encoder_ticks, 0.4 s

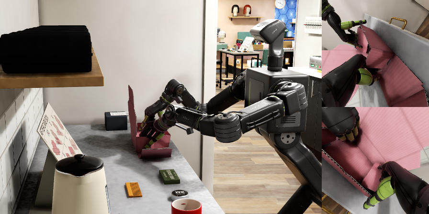R joints 39 36 -26 115 31 -99 22, 505 -238 56, 2 -16 -99, 99 15 0, 79, tips 15 -16 122, 15 112 121, 6 44 75, -10 40 66, -21 39 60. L joints 74 23 -83 91 61 -43 -32, 561 -47 28, 59 -3 -80, 4 100 0, 0, tips 14 -42 124, 20 -53 125, 4 -54 125, -13 -53 122, -28 -52 109. Torso joints 395. Base. Camera 815 1769 576, -17 -97 -20, -99 17 0
2495,2453,1754,3359,2400,921,2300,79,15,-16,122,15,112,121,6,44,75,-10,40,66,-21,39,60,2893,2306,1104,3080,2742,1563,1688,0,14,-42,124,20,-53,125,4,-54,125,-13,-53,122,-28,-52,109,395,0,0,2048

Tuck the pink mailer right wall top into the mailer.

2497,2449,1744,3339,2394,905,2305,66,15,-11,124,15,96,126,6,44,75,-10,41,66,-21,39,59,2890,2307,1102,3075,2744,1564,1688,0,20,-73,109,19,-27,110,5,-48,123,-12,-49,121,-27,-50,108,395,0,0,2048
